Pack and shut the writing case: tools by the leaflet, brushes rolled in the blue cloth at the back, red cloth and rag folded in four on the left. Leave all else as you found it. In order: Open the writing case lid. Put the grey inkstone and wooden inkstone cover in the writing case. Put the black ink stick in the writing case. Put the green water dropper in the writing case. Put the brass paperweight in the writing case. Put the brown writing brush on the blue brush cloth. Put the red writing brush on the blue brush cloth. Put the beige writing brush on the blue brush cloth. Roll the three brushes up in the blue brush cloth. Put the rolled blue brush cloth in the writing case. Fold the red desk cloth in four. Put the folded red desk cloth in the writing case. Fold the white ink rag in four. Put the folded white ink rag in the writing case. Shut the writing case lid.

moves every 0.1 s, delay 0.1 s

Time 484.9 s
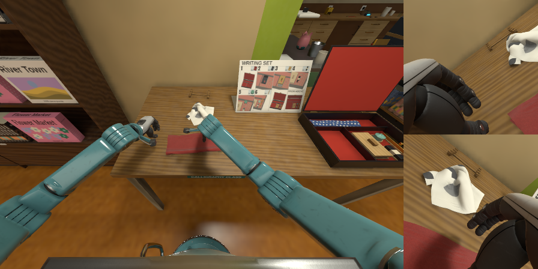C549 R504623367494599515520487597075t515502625i521592626m504592625e552590283 L447613357512594531499532405018t515470624i521436625m504437625e393586264 E500549

R486503495494507498500e483487509 L494495480
R489503497494506498500e483486508 L495496480
R492503498494506498500e485487508 L495496480500499501500
R496506499495506498500e488489506 L495496479501499501500
R498511499496504499500e492492504 L495497479501500501500
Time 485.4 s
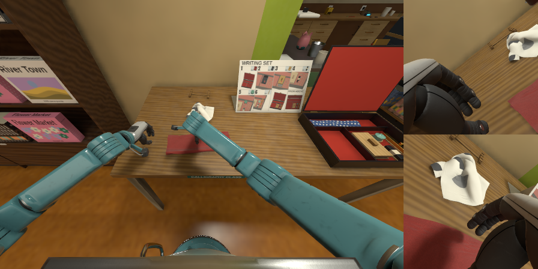C549 R498624364499600504532496595075t515502625i521592626m504592625e544583288 L443610346510594532499533406018t515470624i521436625m504437625e386584256 E500549

R499515500e497494503 L496498480
R500518500e501497503 L497498483
R501516500e502499503 L498499486500500501500
R500512500e501499502 L498499490
R500506500500500500500 L499499494
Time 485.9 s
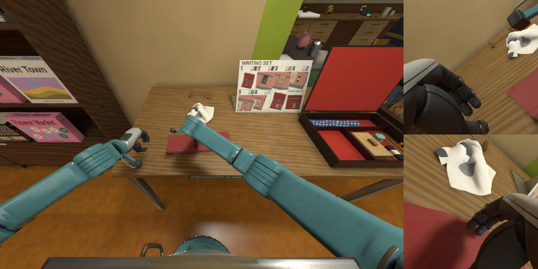C549 R497632364500600501535499594075t515502625i521592626m504592625e542581290 L441609336509594534499534406018t515470624i521436625m504437625e381581249 E500549

R500502500
Rt500502500i500499500m501499500
Rt501506500i500496500m501497500
Rt501508500i500495500
Rm500497500
Rt500504500i500497500m500497500
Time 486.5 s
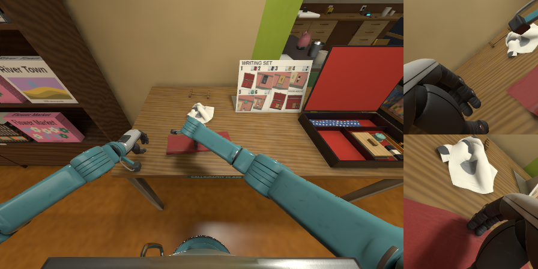C549 R497633364500600501535499594069t515505625i521589625m504590625e542580290 L441608335509594534499534406018t515470624i521436625m504437625e381580248 E500549

R501501500500499500500t500501500m500497500
R504501499500496500500m500497500
R506501498500493500500e518503503
R509501497500491500500i500499500m500498500e525501505
R510501497500490500500e527499506
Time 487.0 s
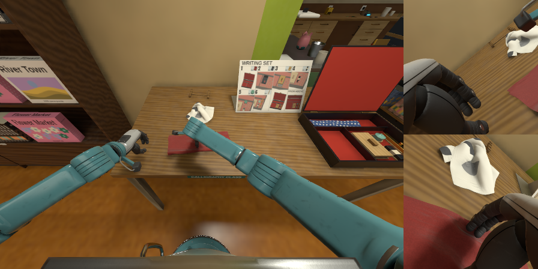C549 R498633363500600501530499595064t516508625i521586625m504587625e546581290 L441608335509594534499534406018t515470624i521436625m504437625e381580248 E500549

R511501496500489500500e527500504
R511501496500488500500e525502501
R511501496500488500500e523503499
R510502497500488500500
R510502497500488500500
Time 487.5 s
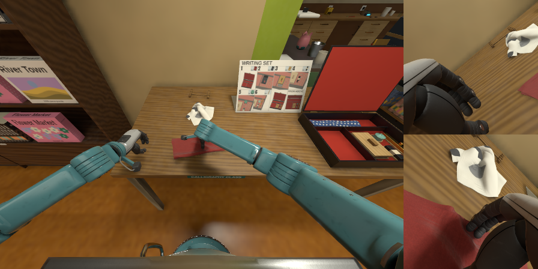C549 R503633362500600501510499599063t516508625i521586625m504586625e560582292 L441608335509594534499534406018t515470624i521436625m504437625e381580248 E500549

R510501497500488500500
R510501496500488500500
R510502496500487500500
R510502497500487500500
R510501497500488500500
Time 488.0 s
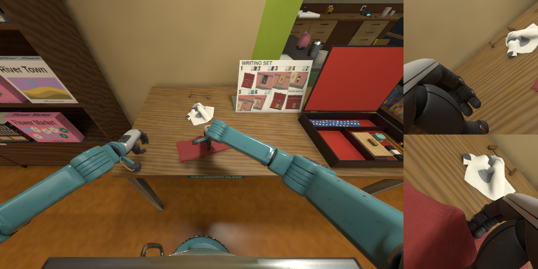C549 R508633360500600501488499599063t517508625i521586625m504586625e570582290 L441608335509594534499534406018t515470624i521436625m504437625e381580248 E500549

R510501497500488499500
R509502497500488500500
R509502497500488500500
R509501497500488500500
R510501497500488500500i500499500m500499500
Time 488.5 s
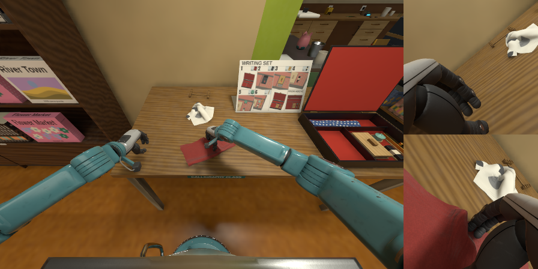C549 R513633358500600501466499594062t517508625i521586625m504586625e579581289 L441608335509594534499534406018t515470624i521436625m504437625e381580248 E500549

R509502498500488500500
R508501498500488500500
R508501497500488500500
R508501497500487500500
R508501497500487500500
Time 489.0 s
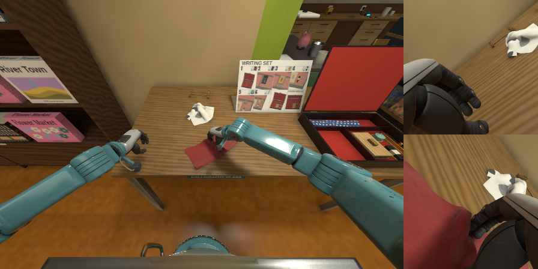C549 R517633356500600501447499585062t516508625i521585625m504585625e586578288 L441608335509594534499534406018t515470624i521436625m504437625e381580248 E500549

R507501498500488500500
R507501498500488500500
R507501498500488500500
R507501498500488500500
R506501498500488500500
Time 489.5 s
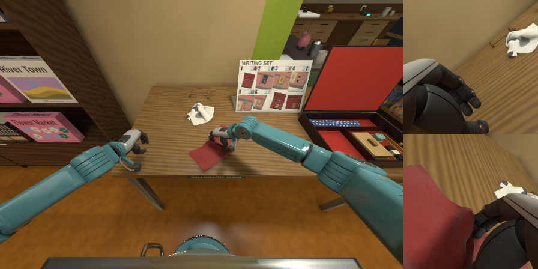C549 R521633355499600501429499571062t516508625i521585625m504585625e590575288 L441608335509594534499534406018t515470624i521436625m504437625e381580248 E500549

R505501498500488500500
R505501498500488500500
R504501499500488500500
R504501499500489500500
R502501499500491500500
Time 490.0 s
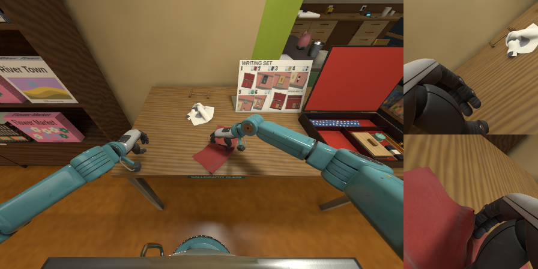C549 R524633354499600501415499553062t516508625i521585625m504585625e591573289 L441608335509594534499534406018t515470624i521436625m504437625e381580248 E500549

R502501499499493500500
R501501500499495500500
R500501500500498500500
R500501500
hold
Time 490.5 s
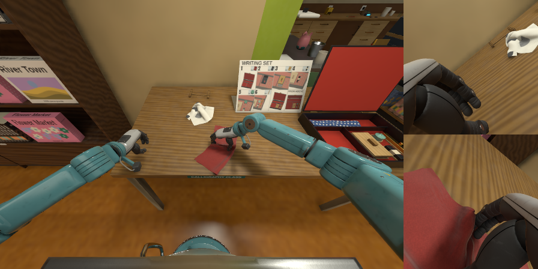C549 R524633353499600500410499544062t516508625i521585625m504585625e591573290 L441608335509594534499534406018t515470624i521436625m504437625e381580248 E500549

hold
L509501501501500499500
L519501503
L527501504501501499500
L532501504502502499500
